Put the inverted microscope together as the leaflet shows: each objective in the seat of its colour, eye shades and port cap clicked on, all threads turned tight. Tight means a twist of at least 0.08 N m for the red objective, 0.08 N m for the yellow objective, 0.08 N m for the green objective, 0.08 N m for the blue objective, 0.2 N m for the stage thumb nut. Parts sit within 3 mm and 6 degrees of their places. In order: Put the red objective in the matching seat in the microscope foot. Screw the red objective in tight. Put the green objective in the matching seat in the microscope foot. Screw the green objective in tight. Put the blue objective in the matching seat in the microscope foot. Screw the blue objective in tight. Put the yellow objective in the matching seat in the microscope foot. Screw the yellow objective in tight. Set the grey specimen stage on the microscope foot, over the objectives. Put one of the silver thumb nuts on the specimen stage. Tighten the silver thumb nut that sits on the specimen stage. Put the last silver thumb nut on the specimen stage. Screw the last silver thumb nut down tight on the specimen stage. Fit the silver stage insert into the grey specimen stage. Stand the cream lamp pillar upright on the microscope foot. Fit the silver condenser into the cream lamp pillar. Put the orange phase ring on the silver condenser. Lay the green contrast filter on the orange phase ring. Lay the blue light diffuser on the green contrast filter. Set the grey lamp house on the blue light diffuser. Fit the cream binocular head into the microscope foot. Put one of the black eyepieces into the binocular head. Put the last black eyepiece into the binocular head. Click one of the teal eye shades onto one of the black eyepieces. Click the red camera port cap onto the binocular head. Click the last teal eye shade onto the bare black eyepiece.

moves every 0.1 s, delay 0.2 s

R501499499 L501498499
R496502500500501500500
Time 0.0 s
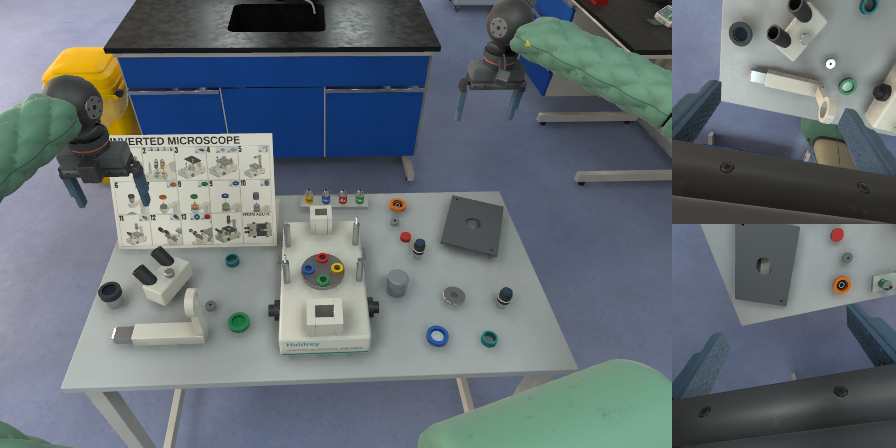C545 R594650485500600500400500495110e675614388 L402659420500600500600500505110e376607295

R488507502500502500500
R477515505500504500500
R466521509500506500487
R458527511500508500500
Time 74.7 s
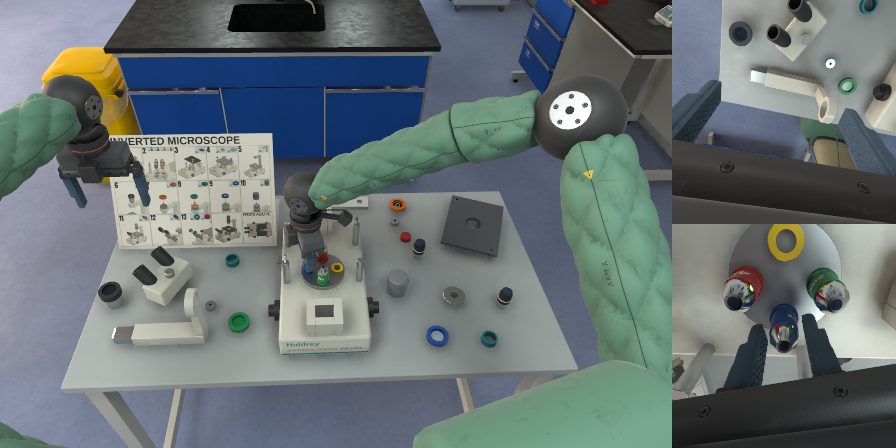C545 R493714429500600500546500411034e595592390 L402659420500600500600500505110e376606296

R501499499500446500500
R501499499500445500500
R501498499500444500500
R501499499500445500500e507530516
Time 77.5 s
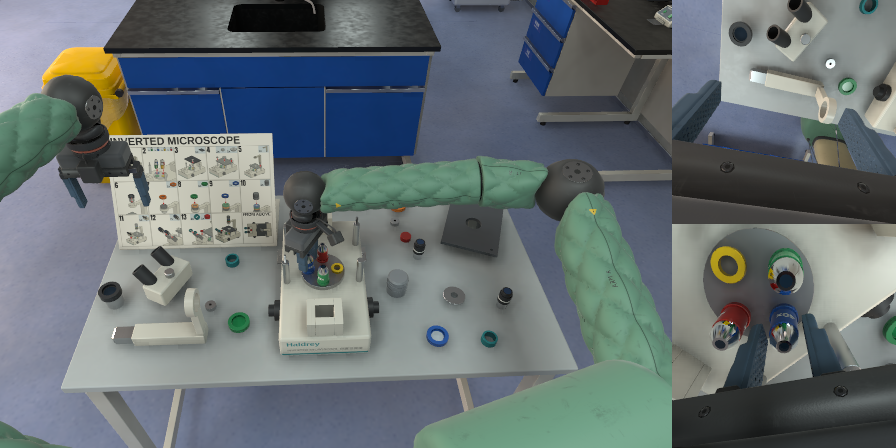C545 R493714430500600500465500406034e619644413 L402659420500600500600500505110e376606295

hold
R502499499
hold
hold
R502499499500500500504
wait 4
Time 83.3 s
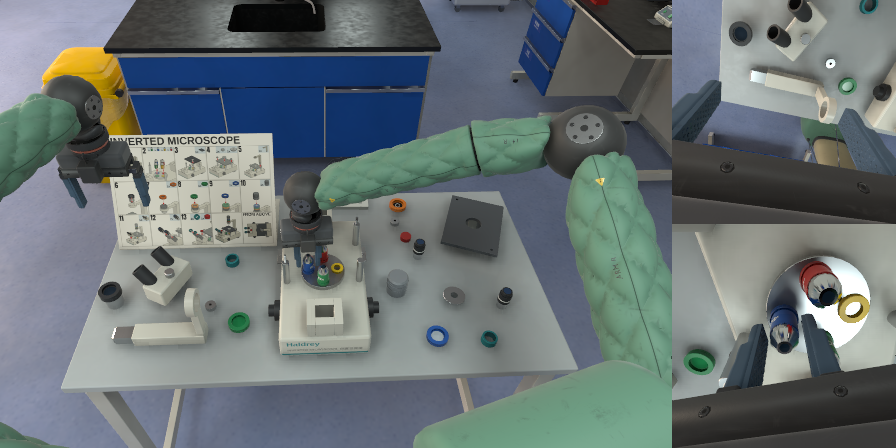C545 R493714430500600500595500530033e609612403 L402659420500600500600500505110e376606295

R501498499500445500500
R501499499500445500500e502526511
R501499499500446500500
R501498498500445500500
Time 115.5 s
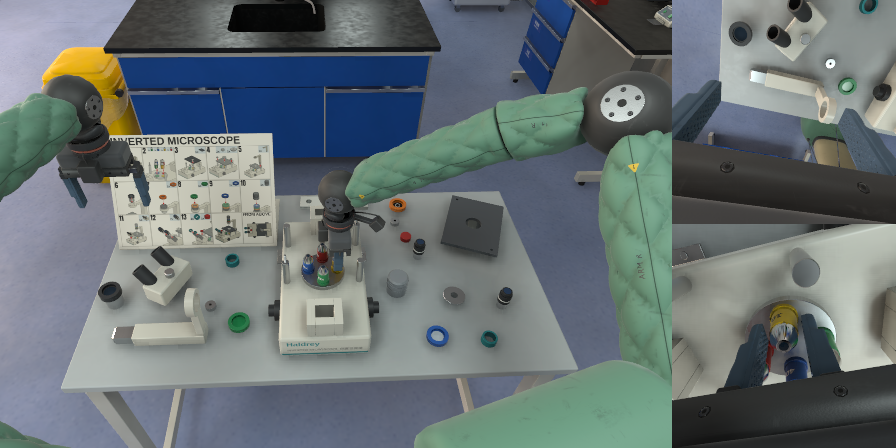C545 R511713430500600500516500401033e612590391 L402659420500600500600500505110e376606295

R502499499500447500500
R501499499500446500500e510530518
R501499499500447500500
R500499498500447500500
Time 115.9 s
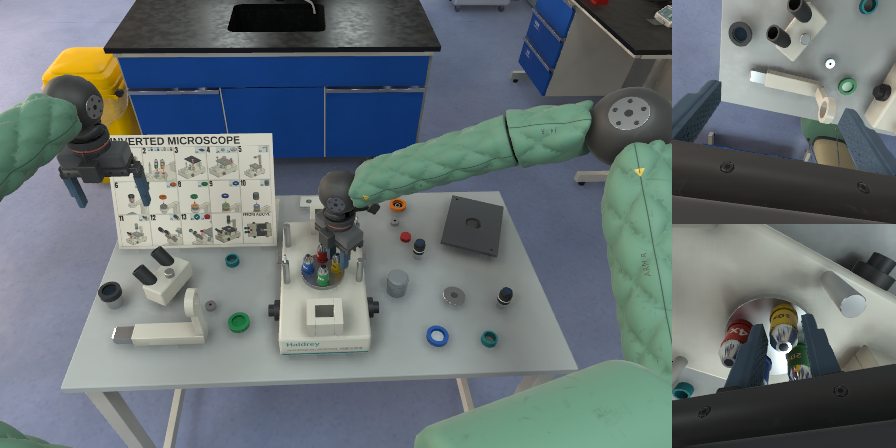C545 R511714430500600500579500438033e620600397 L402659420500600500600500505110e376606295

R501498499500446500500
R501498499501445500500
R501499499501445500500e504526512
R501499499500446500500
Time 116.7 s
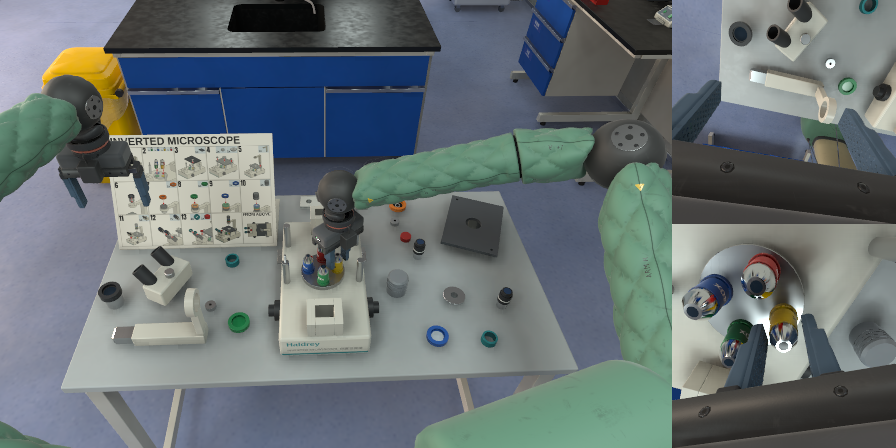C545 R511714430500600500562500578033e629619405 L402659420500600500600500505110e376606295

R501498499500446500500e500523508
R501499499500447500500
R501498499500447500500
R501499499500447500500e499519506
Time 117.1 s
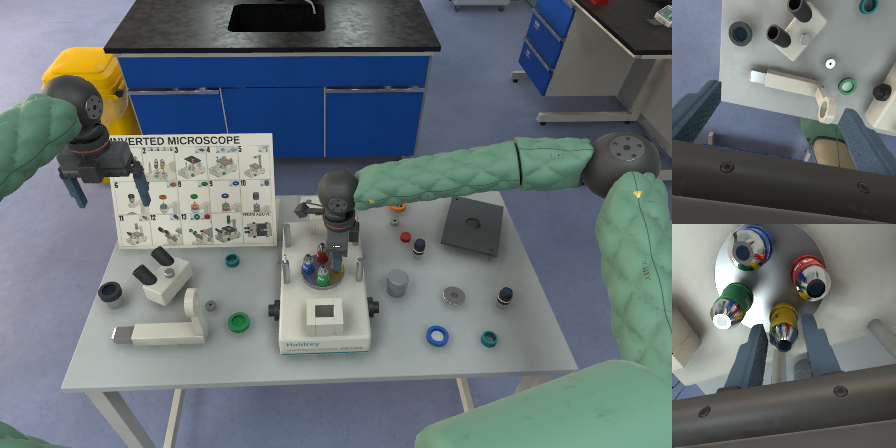C545 R511713430500600501489499599033e632626408 L402659420500600500600500505110e376606295

R501499499500446500500
R501499499500446500500
R501499499500446500500e497520506
R501498499500447500500
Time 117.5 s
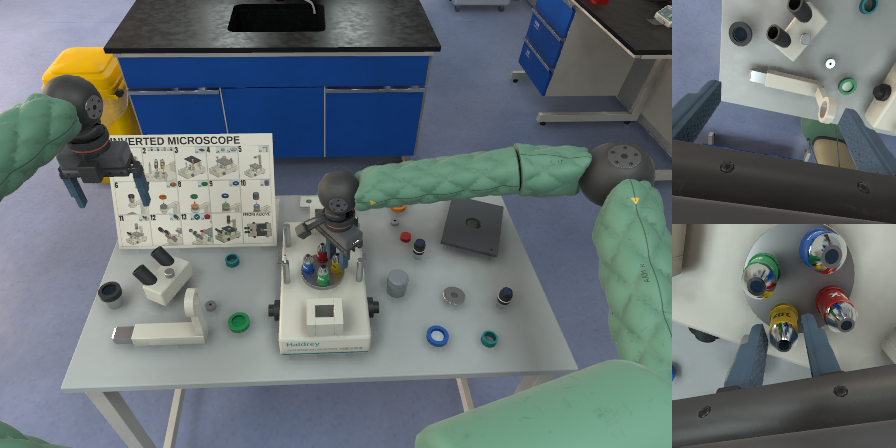C545 R511714430500600500422500562033e634633409 L402659420500600500600500505110e376606295

R501498498500445500500e496515504
R501499498500445500500
R501499499500447500500
R501499500500447500500e495515504
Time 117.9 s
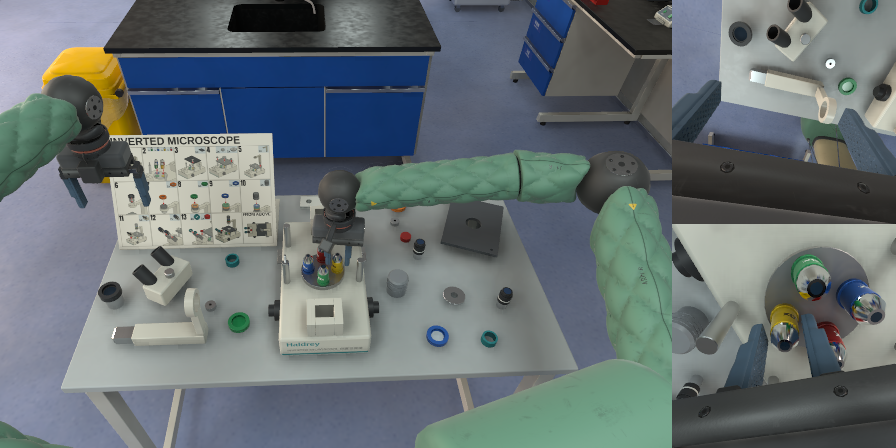C545 R511713430500600500401500489033e635638410 L402659420500600500600500505110e376606295

R501498499500446500500
R501499499500447500500
R501499499500457500500
R501498499501469500484e494507502
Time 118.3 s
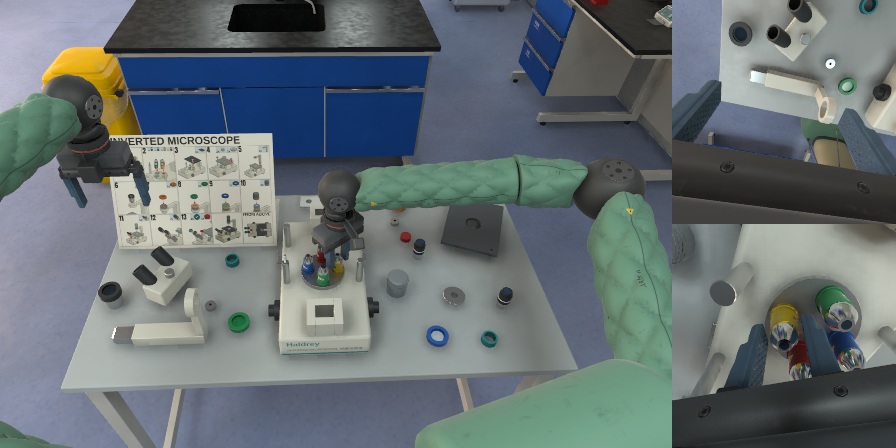C545 R511714430500600500436500423033e635643412 L402659420500600500600500505110e376606295

R501499499501482500500
hold
hold
hold
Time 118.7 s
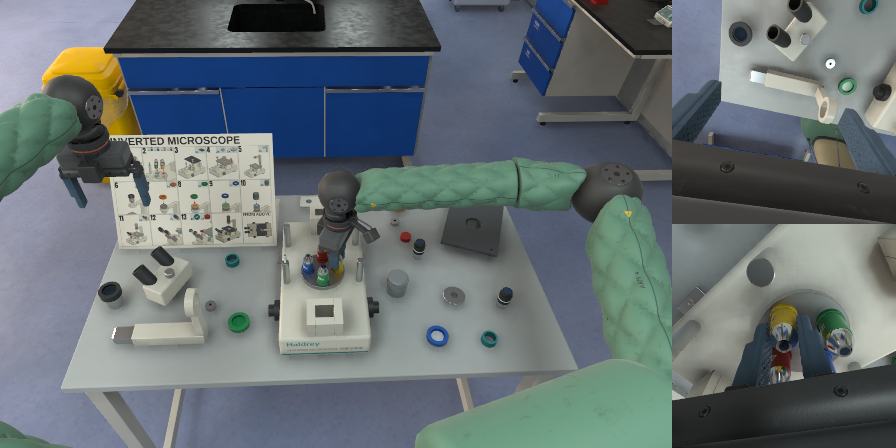C545 R511714430500600500461500408024e636644412 L402659420500600500600500505110e376606295

hold
R501498499500500500504
R501498499500502500500
R501498499500513500500
R501498499500526500500
R501498499500539500500e493496500
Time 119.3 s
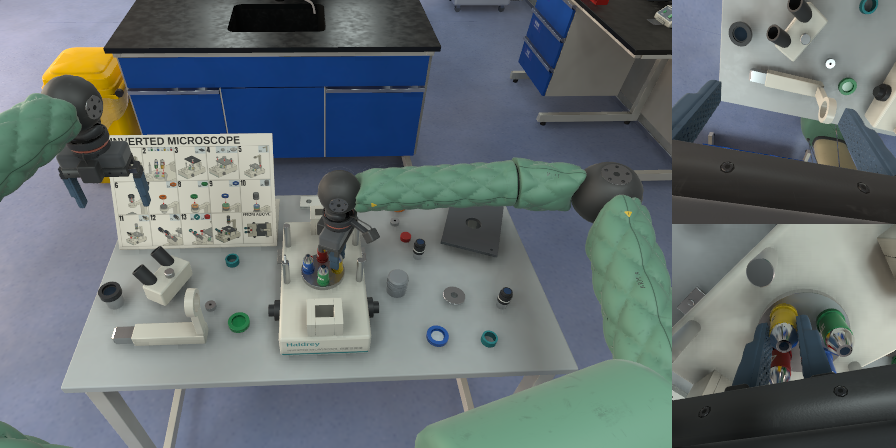C545 R511714430500600500455500411024e635644412 L402659420500600500600500505110e376606295

R501498499500548500500
R501498499500552500500
R501498499500554500500e493492499
R501498499500554500500
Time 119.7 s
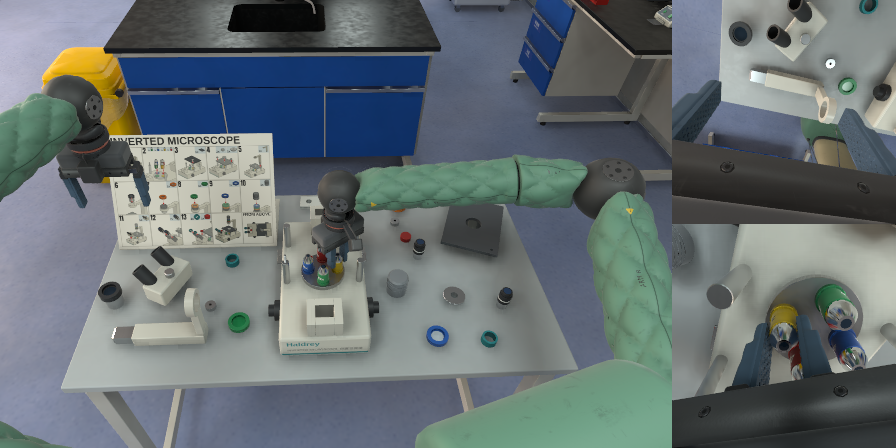C545 R511714430500600500410500456024e635641411 L402659420500600500600500505110e376606295

R501498499500555500500
R501498499500553500500e493492499
R501498499500553500500
R501498499500555500500
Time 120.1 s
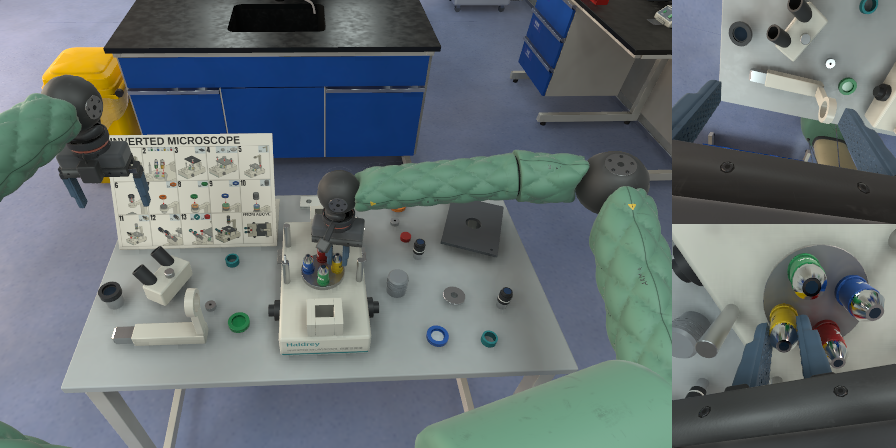C545 R511714430500600500405500532024e634636410 L402659420500600500600500505110e376606295

R501498499500554500500e492490498
R501498499500553500500
R501498499500554500500
R501498499500554500500e490488497
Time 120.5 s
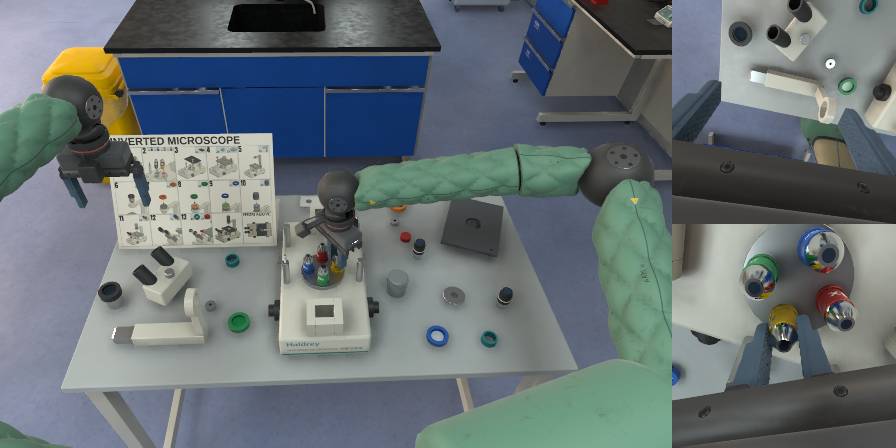C545 R511714430500600500456500590024e633630409 L402659420500600500600500505110e376606295

R501498499500554500500
R501498499500555500500
R501498499500553500500e488486496
R501498499500554500500
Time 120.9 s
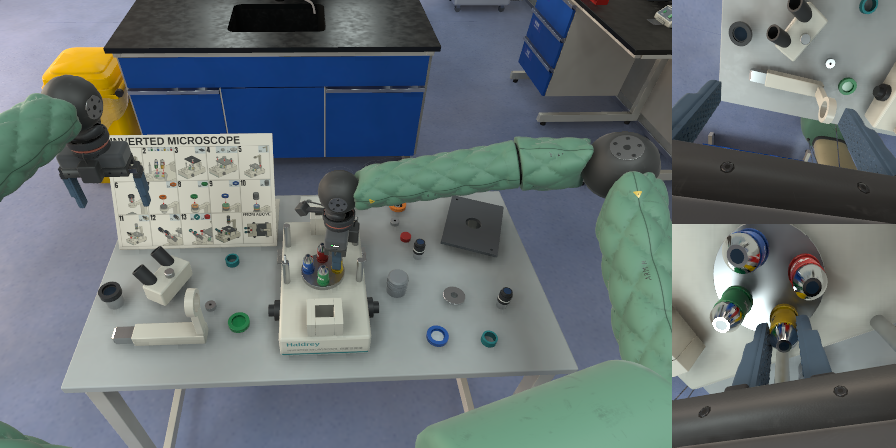C545 R511714430500600500532500595024e631623407 L402659420500600500600500505110e376606295

R501498499500554500500
R501498499500555500500
R501498499500554500500
R501498499500553500500e483483493
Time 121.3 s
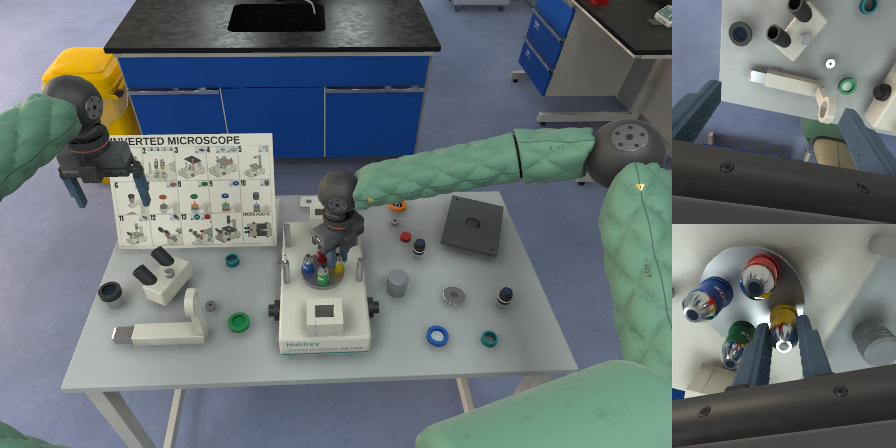C545 R511714430499600500590501544024e628615404 L402659420500600500600500505110e376606295

R501498499500554500500
R501498499500554500500
R502498499500554500500
R502498499500554500500
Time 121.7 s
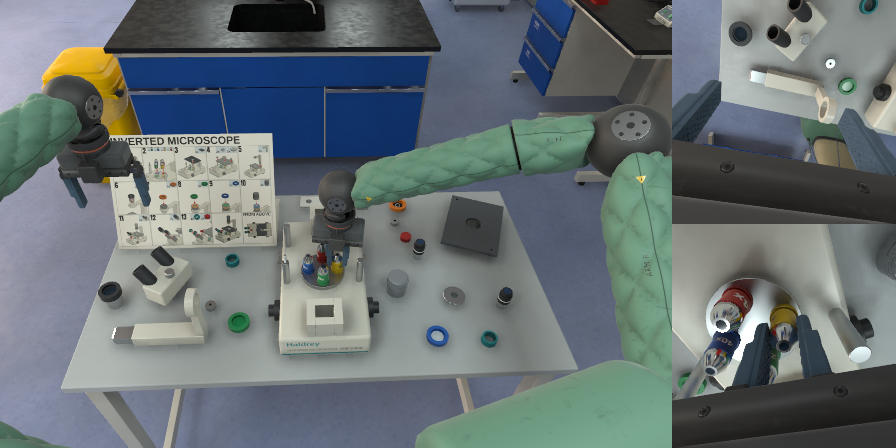C545 R510714430499600500595501469024e623606400 L402659420500600500600500505110e376606295

R502498499500553499500e477481489
R501498499500553499500
R501498499500552499500
R502498499500544500500
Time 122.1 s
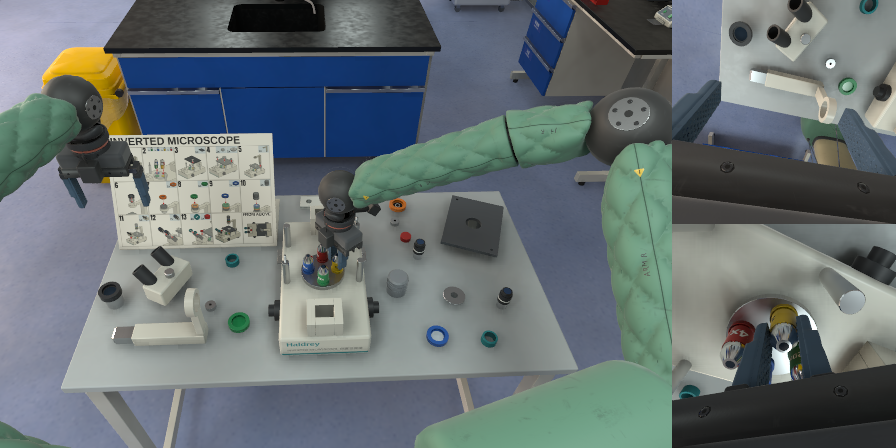C545 R510714430500600500546500411024e616596394 L402659420500600500600500505110e376606295

R502498499500531500510
R502498499500517500509
hold
hold
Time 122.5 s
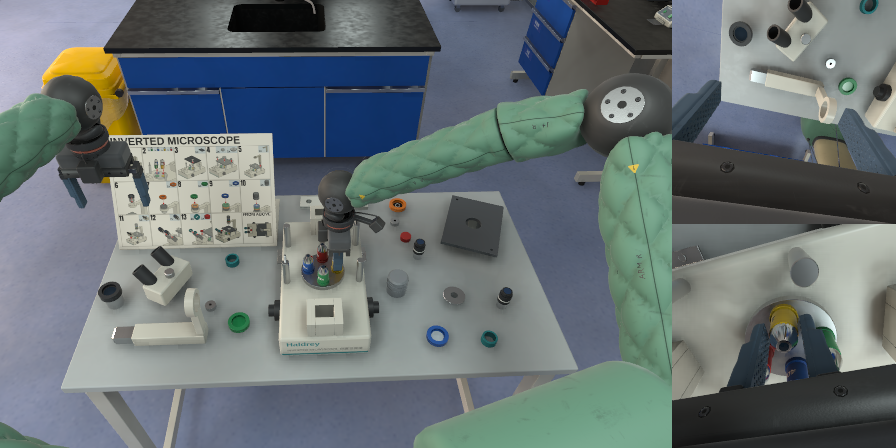C545 R510714430499600500499500400034e611589390 L402659420500600500600500505110e376606295

R501498499500498500500
R501498499500487500500
R501499499500474500500
R501499499500461500500
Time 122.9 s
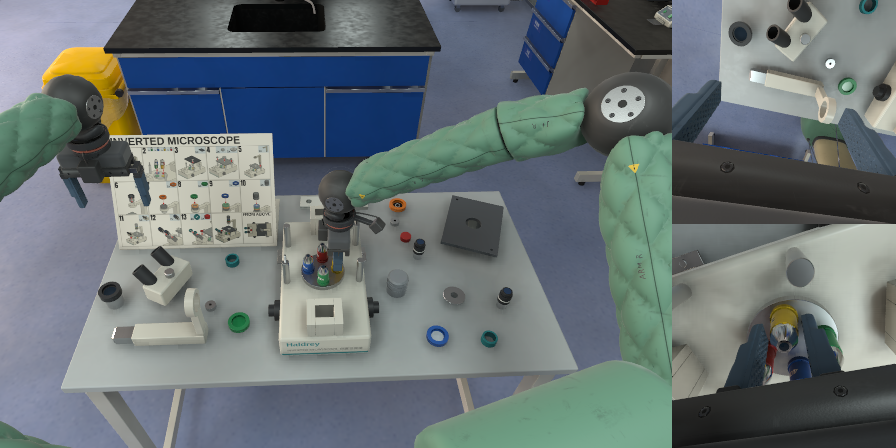C545 R511713430500600500506500400033e612590390 L402659420500600500600500505110e376606295

R501499500500452500500
R501499499500447500500
R501499499501447500500
R501498499501447500500e508527515
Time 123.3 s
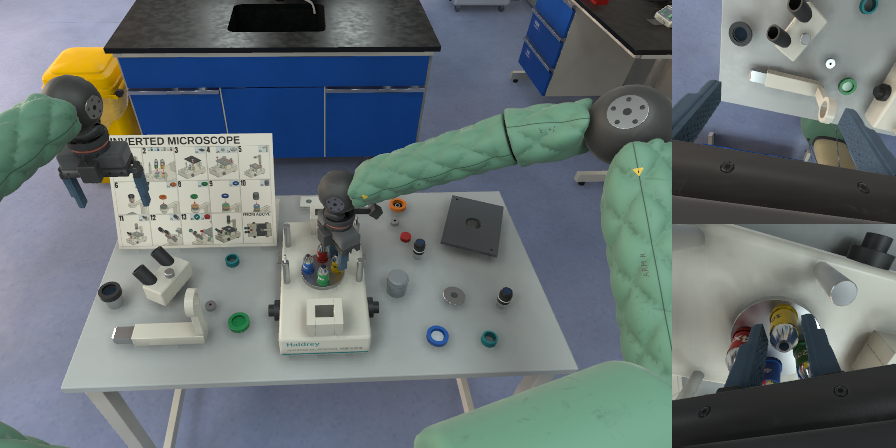C545 R511714430500600500565500424033e619600396 L402659420500600500600500505110e376606295

R501498499500445500500
R501499499500447500500
R501499499500446500500
R501499499500445500500e504526512
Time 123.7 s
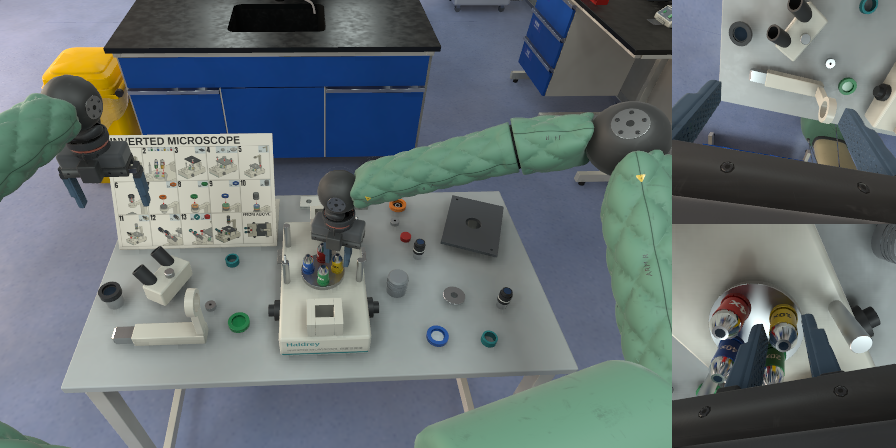C545 R511714430500600500600500491033e625609401 L402659420500600500600500505110e376606295

R501499499500446500500
R500498498500445500500
R501499498500447500500e502524509
R501499499500446500500
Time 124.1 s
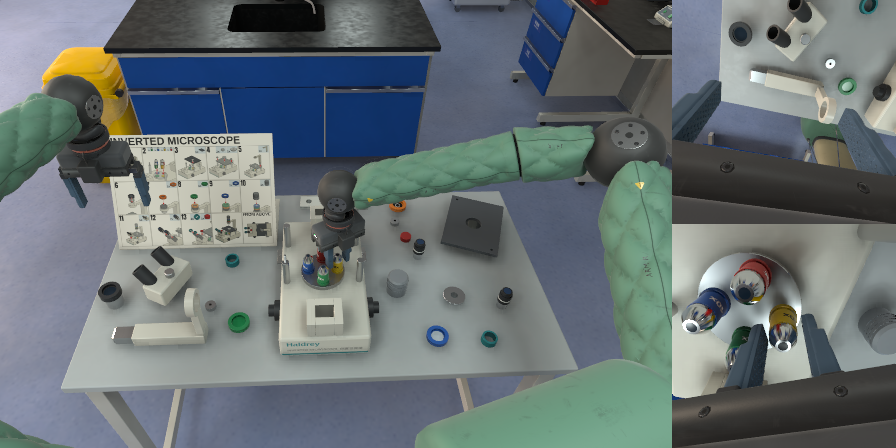C545 R511714430500600500576500565033e629618405 L402659420500600500600500505110e376606295

R501499499500446500500
R501499499500446500500e500522508
R501498499500445500500
R501498499500445500500
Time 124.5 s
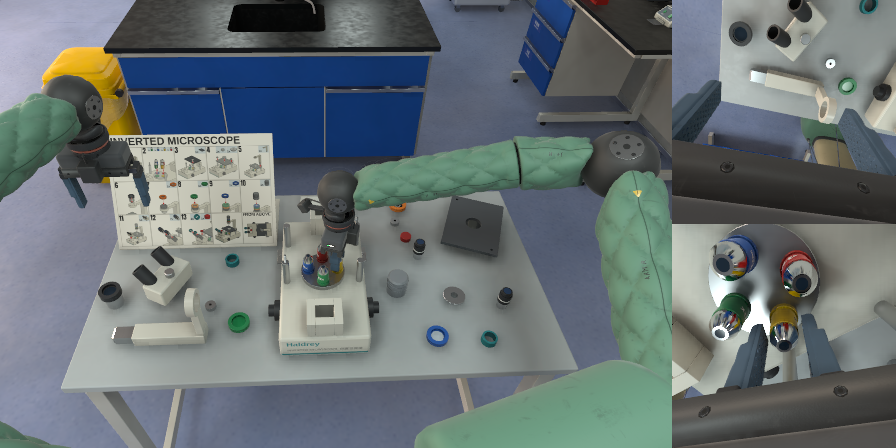C545 R511714430500600500499500600033e631625407 L402659420500600500600500505110e376606295

R501499499500446500500e499520506
R501499499500446500500
R501498499500447500500
R501499499500446500500e498518505
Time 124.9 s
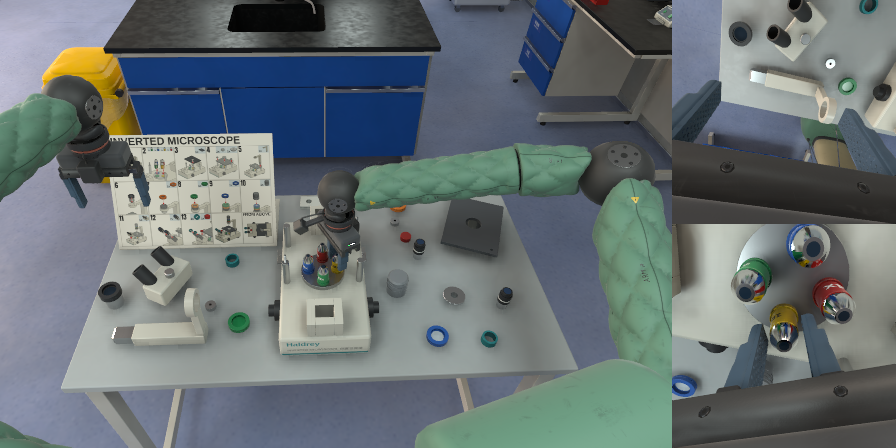C545 R511714430500600500428500570033e633632409 L402659420500600500600500505110e376606295

R501499499500446500500
R501499499500445500500
R501499499500447500500e496516504
R501499499500456500500
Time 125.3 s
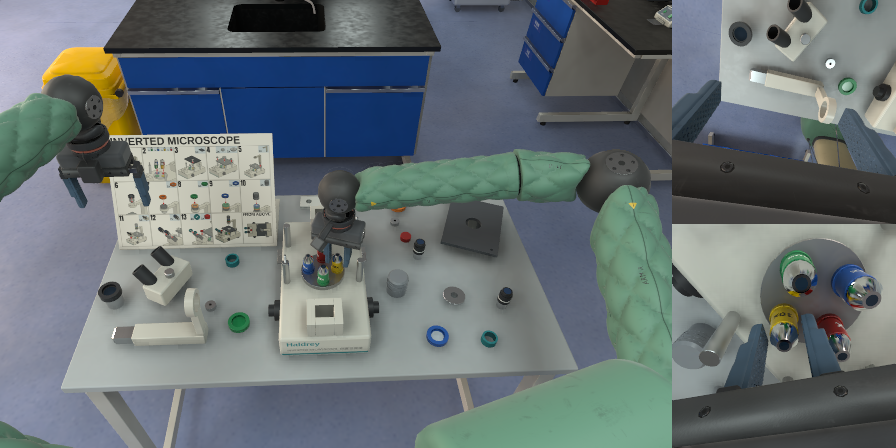C545 R511714430500600500400500509033e635638411 L402659420500600500600500505110e376606295

R501498499500468500484
R501498499500483500500
hold
hold
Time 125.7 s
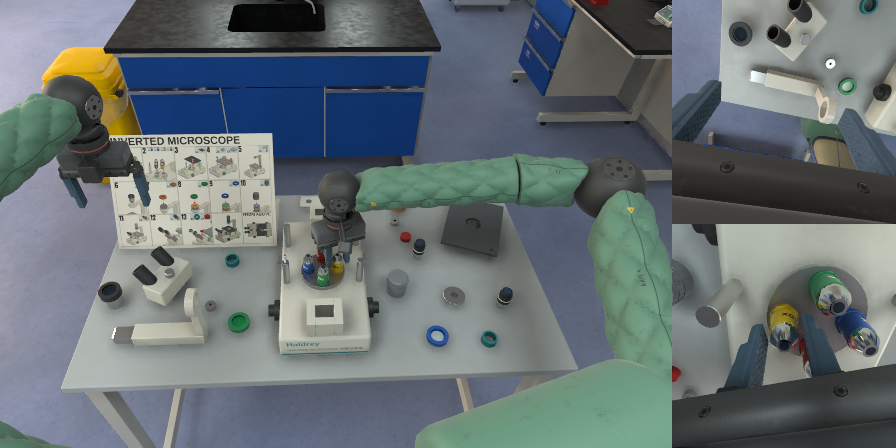C545 R511714430499600500408500462027e635641411 L402659420500600500600500505110e376606295

hold
R501499499500500500500
hold
R501499499500500500504
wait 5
R501499499500513500500
R501498499500528500500
R501498499500542500500e493492499
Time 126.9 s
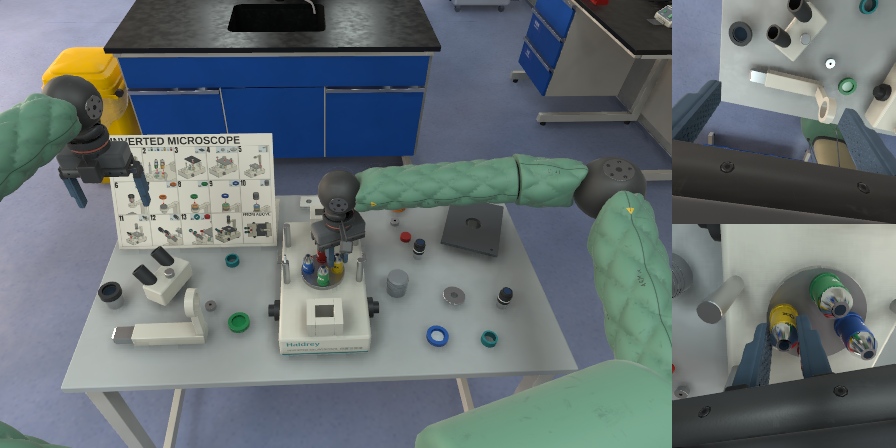C545 R511714430500600500407500462024e635640411 L402659420500600500600500505110e376606295

R501498499500552500500
R501498499500555500500
R501498499500557500500
R501498499500556500500e491489498
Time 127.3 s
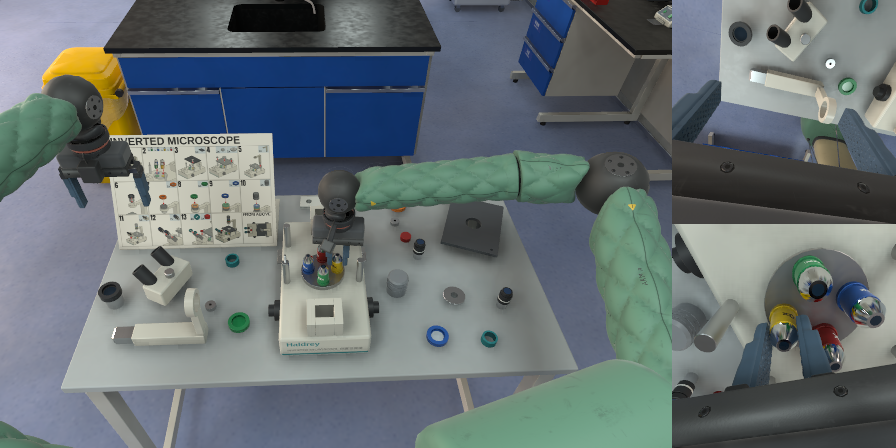C545 R511714430500600500403500526024e634636410 L402659420500600500600500505110e376606295

R501499499500557500500
R501498499500558500500
R501498499500556500500e490489498
R501498499500557500500
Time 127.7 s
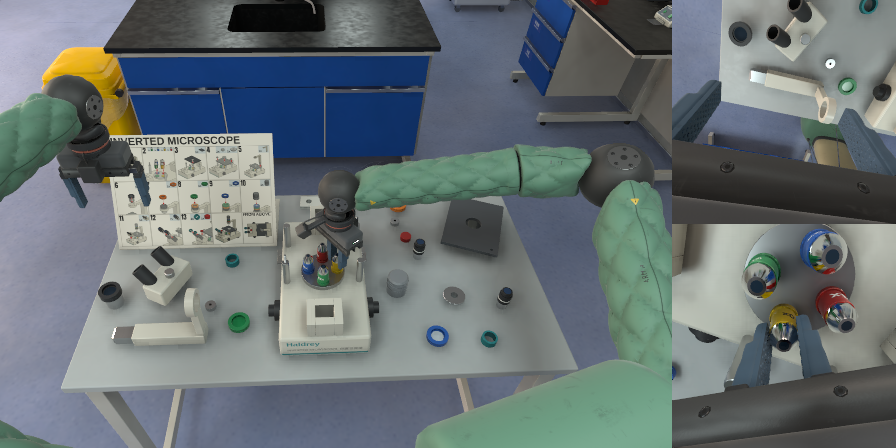C545 R511714430500600500453500588024e633630409 L402659420500600500600500505110e376606295

R501499499500556500500
R501498499500557500500e488486496
R501498499500556500500
R501498499500556500500
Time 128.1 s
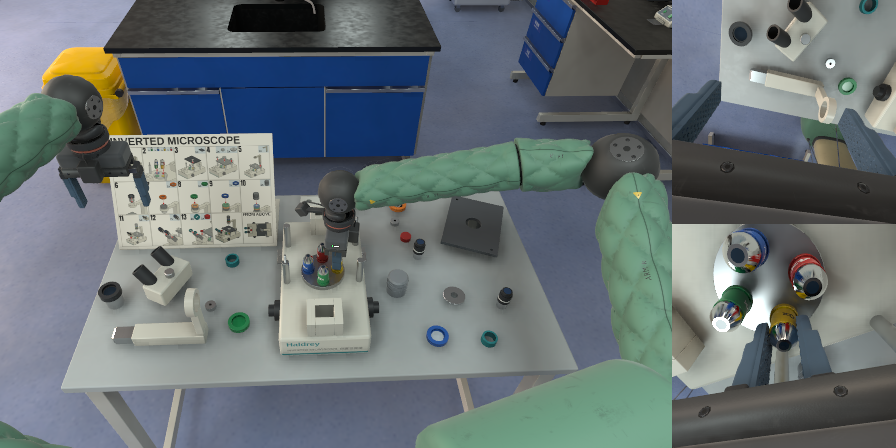C545 R511714430500600500533500594024e631623407 L402659420500600500600500505110e376606295

R501498499500557500500e486485495
R501498499500556500500
R501498499500557500500
R501498499500556500500e483483493
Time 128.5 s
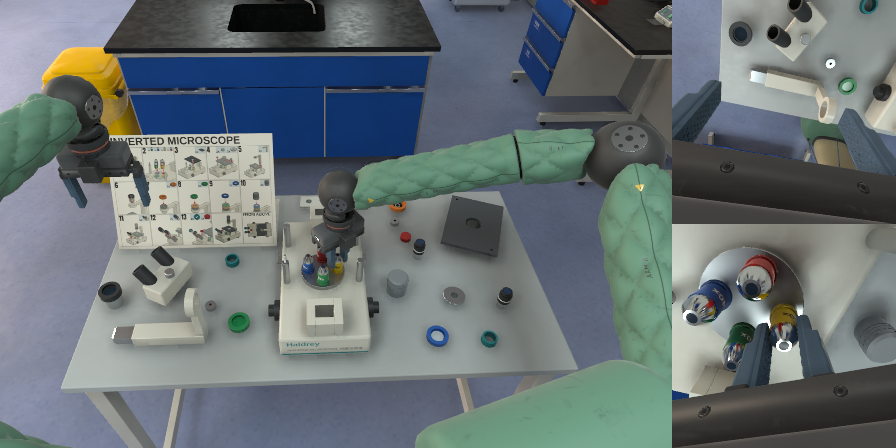C545 R511714430499600500595500530024e627614403 L402659420500600500600500505110e376606295

R501498499500556500500
R501498499500556500500
R502498499500556500500
R502498499500546500500e480484491
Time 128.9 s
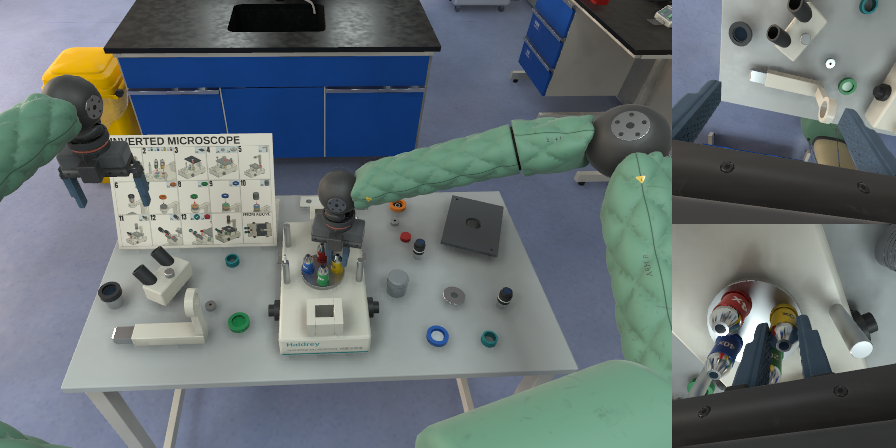C545 R510714430499600500592501460024e622605399 L402659420500600500600500505110e376606295

R502498500500534500500
R502498499500519500500
hold
hold
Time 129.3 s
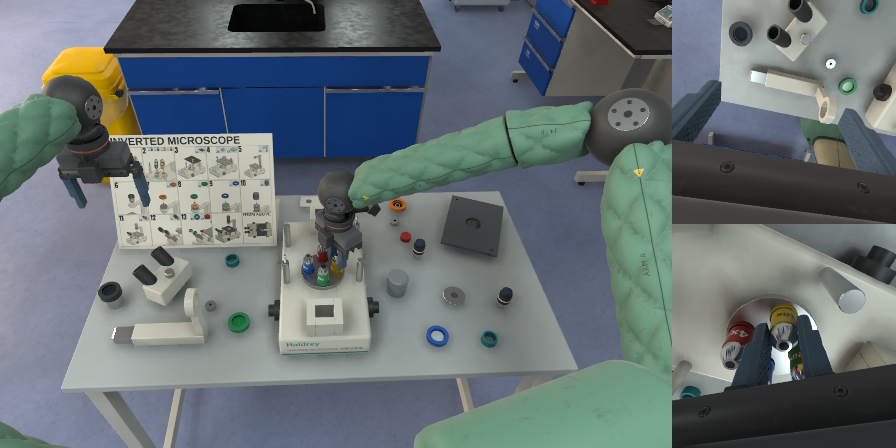C545 R510714430500600500553500415024e618598395 L402659420500600500600500505110e376606295

R502498499500501500512
hold
hold
hold
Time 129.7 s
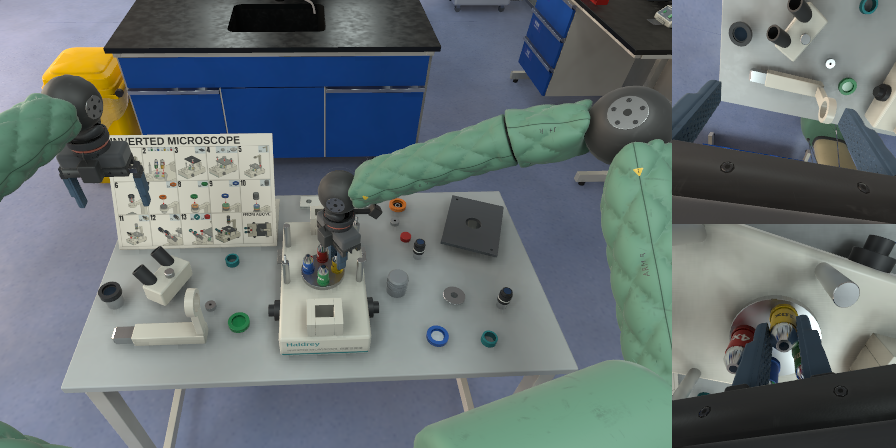C545 R510714430499600500552500414024e618598395 L402659420500600500600500505110e376606295

R501497499
R501488499
R501477499
R503467501500499500500
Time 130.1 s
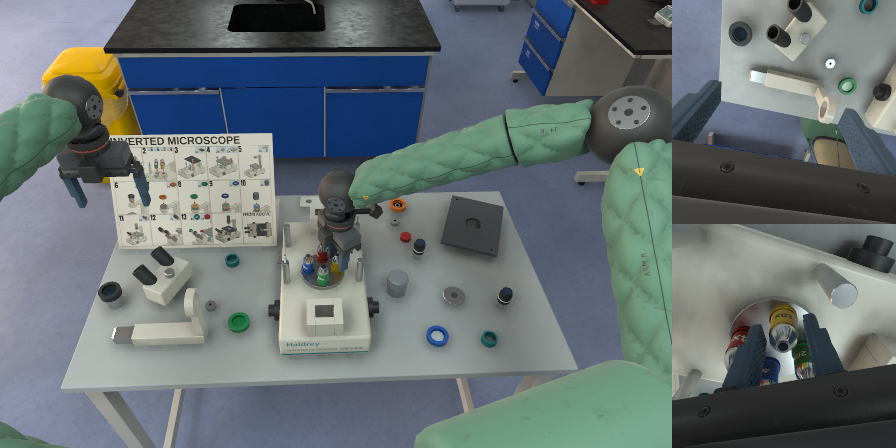C545 R511713430500600500551500414036e618597395 L402659420500600500600500505110e376606295

R508462504500498500500
R522465514500496500500
R537473524500494500506
R548484532500491500500
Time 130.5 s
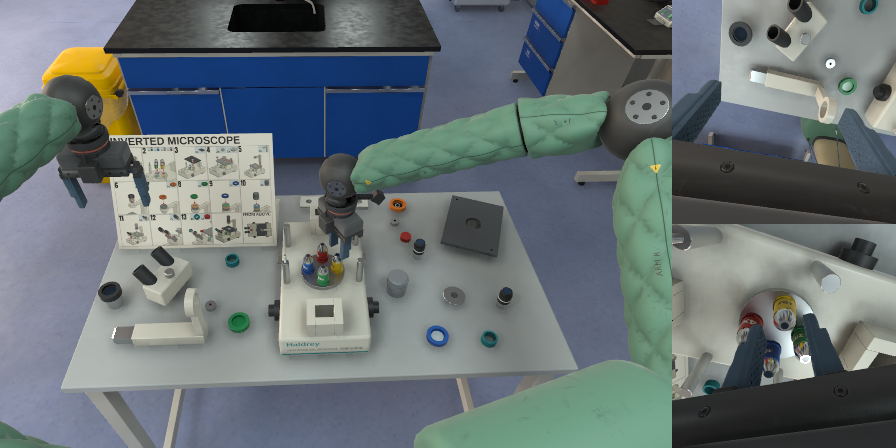C545 R513700431500600500553500415036e625592391 L402659420500600500600500505110e376606295

R554491536500489500514
R554498537500488500500
R554501537500487500509
R553504535500487499500
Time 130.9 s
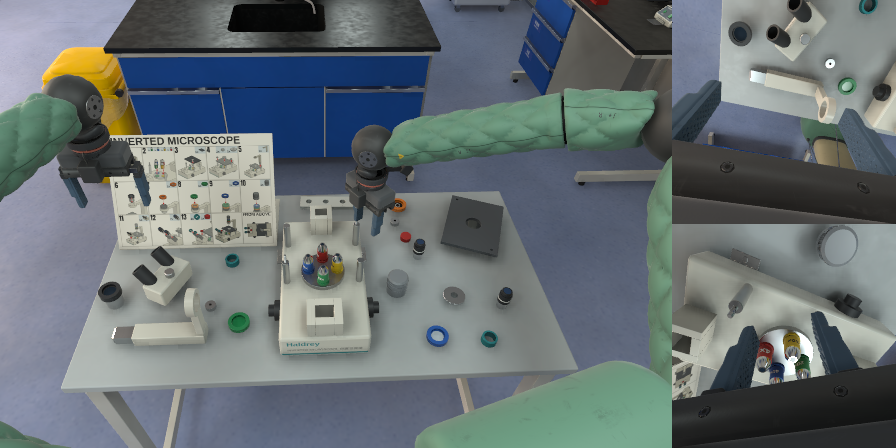C545 R533694445499600500564500423050e643597391 L402659420500600500600500505110e376606295

R553506535501487499509e527522505
R554508536501486500500e526523505
R555510537500486500505e525525505
R553513536500486500500e522528507
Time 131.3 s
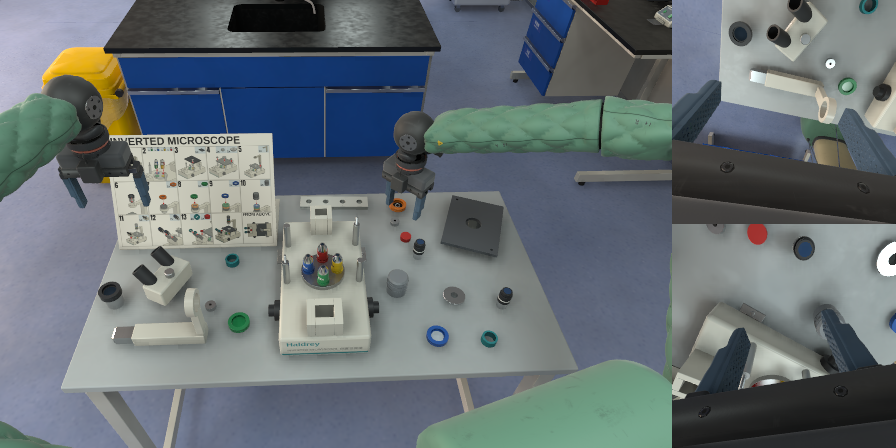C545 R555697460500600500578500437068e659605391 L402659420500600500600500505110e376607295

R552516535501487500500e519528507
R552519535501488500500e516528507
R550522534500489499500
R543526529500491499500
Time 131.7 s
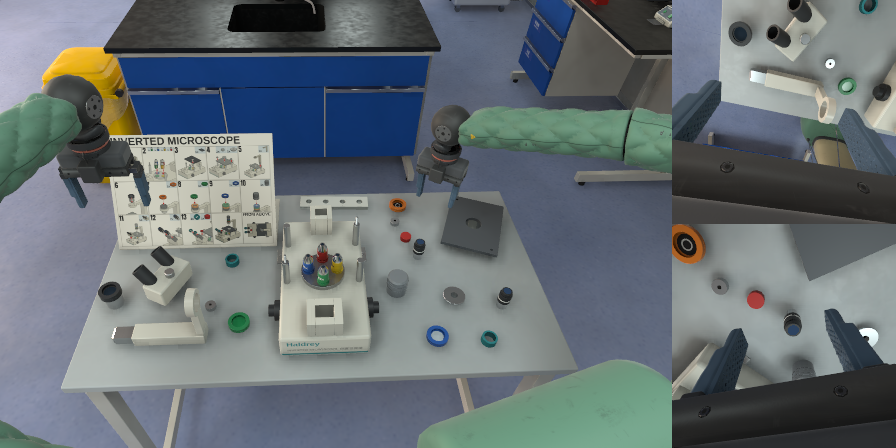C545 R578703475500600500589500454073e670614392 L402659420500600500600500505110e376607295

R535529523501493500500
R523527514501496500500
R511520506501498500500
R504510501
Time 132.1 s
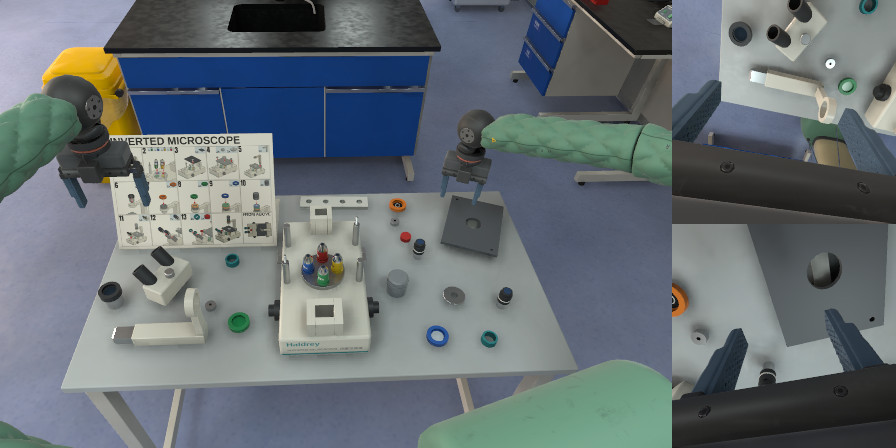C545 R595715486500600500594500465073e675624393 L402659420500600500600500505110e376607295

hold
hold
R501499499
hold
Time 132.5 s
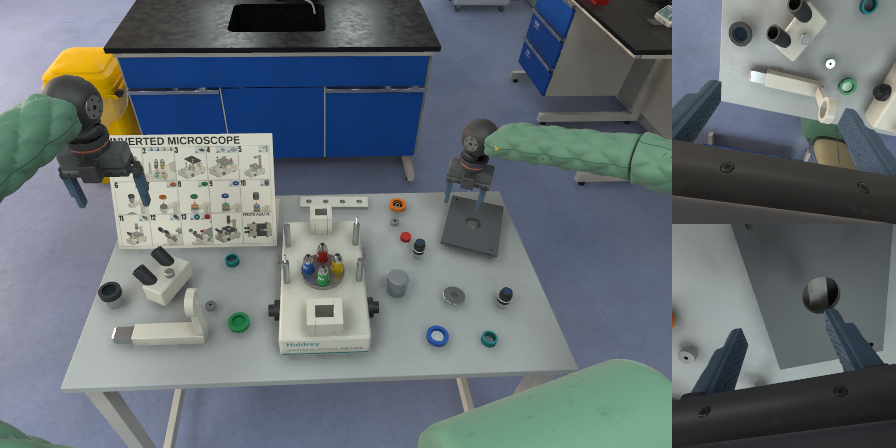C545 R596719487500600500594500466073e675626394 L402659420500600500600500505110e376607295

hold
hold
R500499499
hold
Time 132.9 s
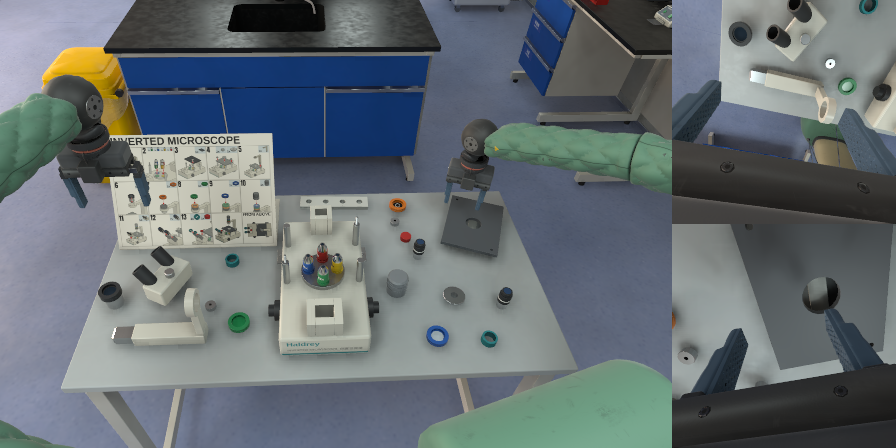C545 R596719487500600500594500466073e675626394 L402659420500600500600500505110e376607295

hold
hold
R501509500500499500500
R500520500
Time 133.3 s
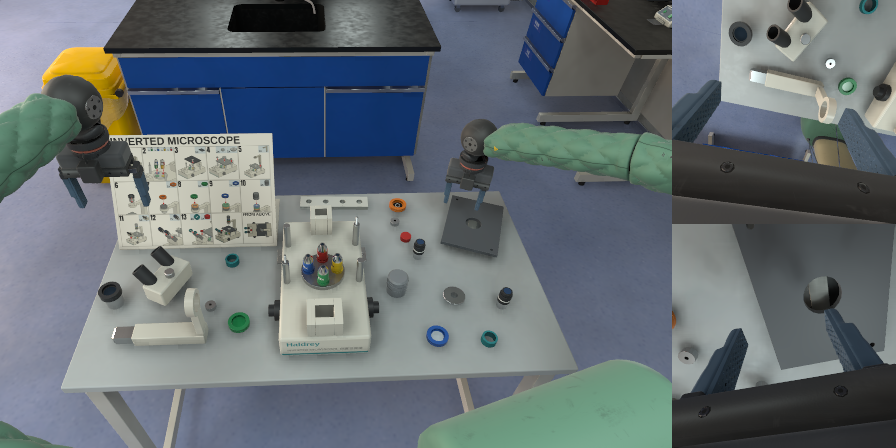C545 R596719487500600500594500466073e675626394 L402659420500600500600500505110e376607295

R500529500e489517511
R500529500
R501526499
R501520498
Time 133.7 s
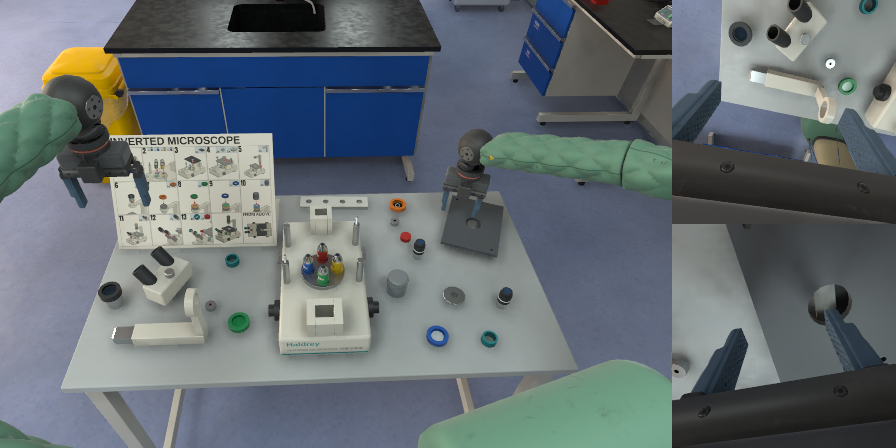C545 R596732488500600500594500467073e674630396 L402659420500600500600500505110e376607295

R501510498
hold
hold
R501498499500500500469
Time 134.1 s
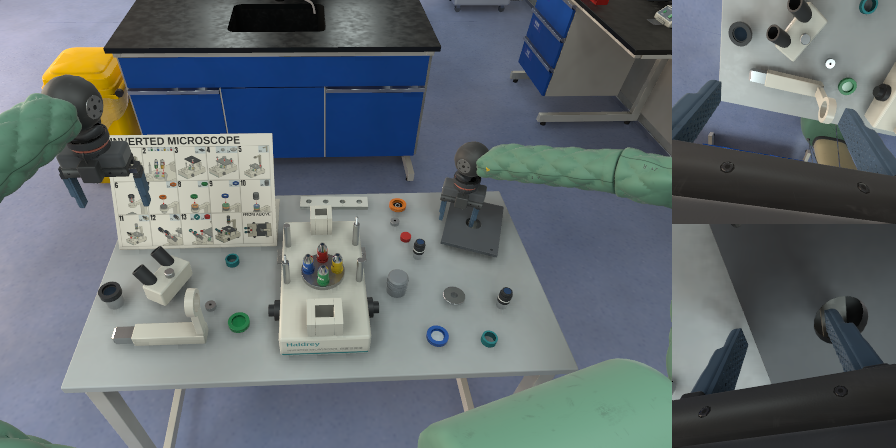C545 R596736487500600500594500467073e673633397 L402659420500600500600500505110e376607295

hold
hold
hold
hold
hold
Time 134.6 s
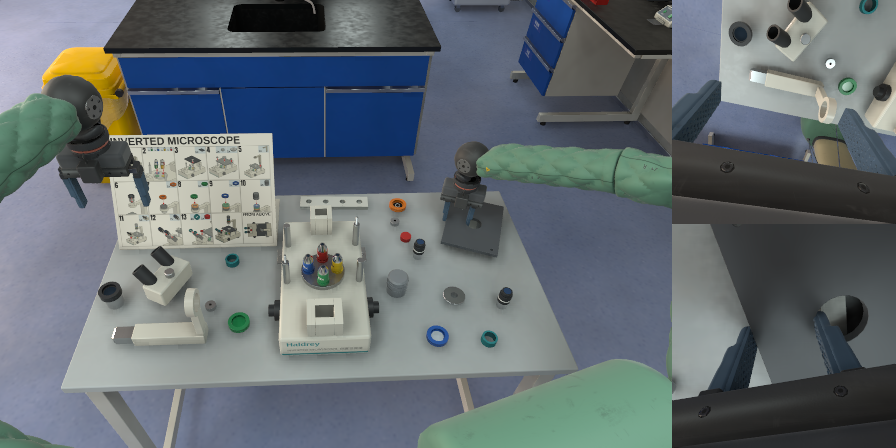C545 R596736487500600500594500467053e673633397 L402659420500600500600500505110e376607295

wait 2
R501488499
R498477500500501501500
R488463501500504500500
R475454501500508499500
R460452500500512499500e461480510
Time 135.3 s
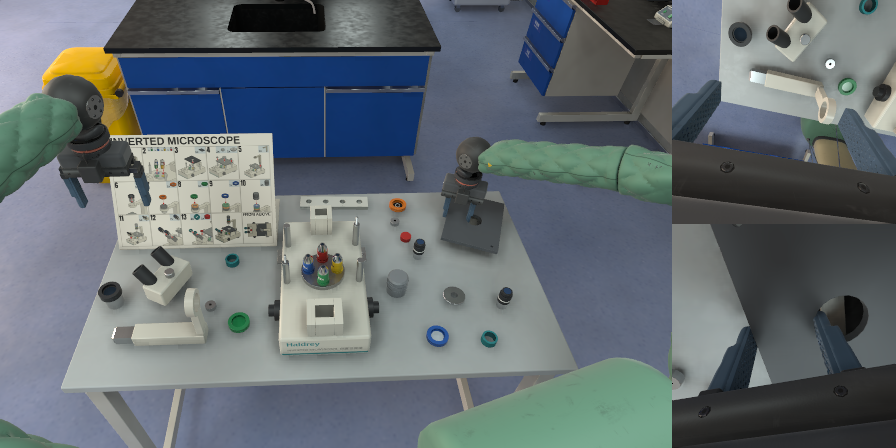C545 R594729488499600500593501464053e673631396 L402659420500600500600500505110e375607295

R450458498500514499500e453481512
R446464495500517499500e450484512
R446466493500519499500e450485510
R446467489500520499500
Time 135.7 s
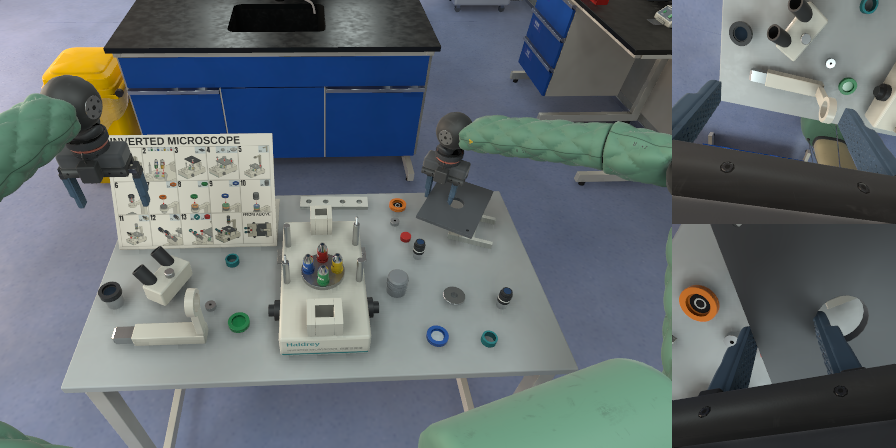C545 R574712488499600500584501445053e659621399 L402659420500600500600500505110e375607295

R446469485500520499500
R445471481500521499500
R445472478499522499500
R445474474499522499500
